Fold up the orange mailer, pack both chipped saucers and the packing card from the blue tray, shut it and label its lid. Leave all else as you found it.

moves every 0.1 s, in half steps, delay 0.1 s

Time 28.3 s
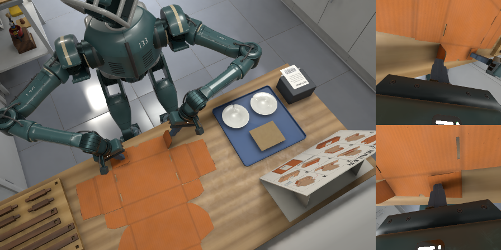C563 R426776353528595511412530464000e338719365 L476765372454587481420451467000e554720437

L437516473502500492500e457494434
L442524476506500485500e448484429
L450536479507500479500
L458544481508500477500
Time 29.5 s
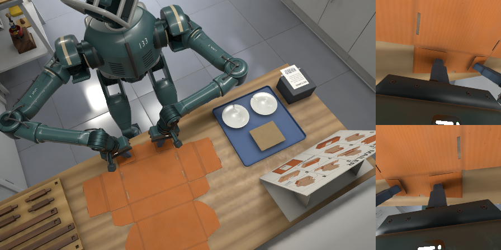C563 R433776356528595512412530464000e343718362 L464777367472595488412469464000e539720417

R478422490495500509500 L524422511504500489500
R481426485493500517500 L523426504507500483500
R495454451492502514500 L537454468504500484500
R506482416492502509500 L554480437500500488500
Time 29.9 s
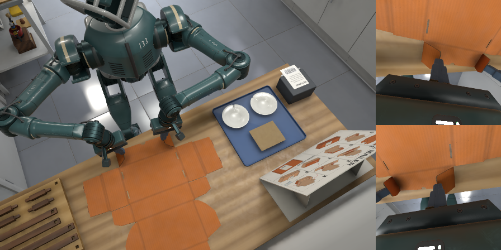C563 R429761352520598507409521463000e344711362 L469762367480598491410479463000e540711418

R506496400493500508500e536486486 L563496425499500490500
R501502402492500507500 L568502428499500490500
R488510404490500506500 L574508439500500488500e491492492
R476518404491500508500 L581516447498498487500
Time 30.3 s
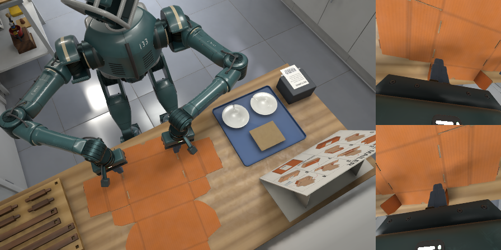C563 R430760331514599502408514463000e352709359 L484761352488599491408486463000e538710415

R471520405490500510500 L584520449498498487500
R471522405490500510500 L586522450498500487500
R472522404489500507500 L583520451498500487500
R473524406489500507500 L582524452498500487500
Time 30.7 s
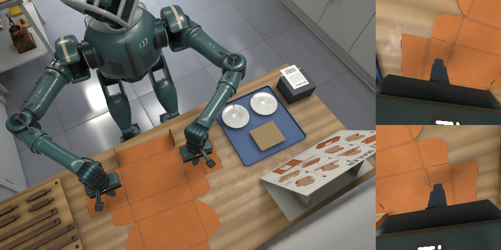C563 R423764310508600495407505462000e358710357 L503766341498600491407495463000e537710414

R477538415492500507500 L574538455499500490500
R483552428 L560550458
R489552450 L539550472
R494544474497500501500 L521542484
